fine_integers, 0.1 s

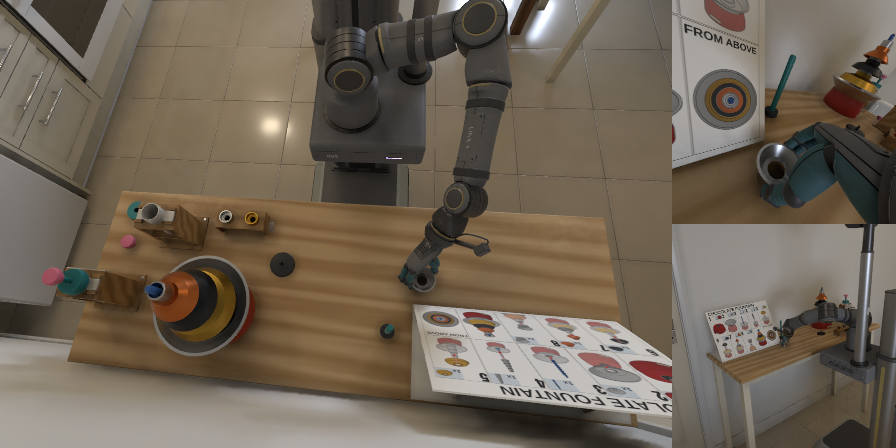R 481 184 18, 35 14 -93, 48 -87 5, 36, tips 12 13 104, 18 62 105, 4 60 105. Base. Camera 642 74 823, -33 -11 -94, -8 99 -8
48132,18384,1771,-29375,-7705,-5873,3559,1239,1281,10414,1757,6232,10515,358,5969,10491,0,0,0

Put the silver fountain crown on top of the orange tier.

48180,17656,3447,-29377,-7707,-5875,2048,1346,2905,10197,1696,5165,10366,399,5435,10358,6,-3,-5
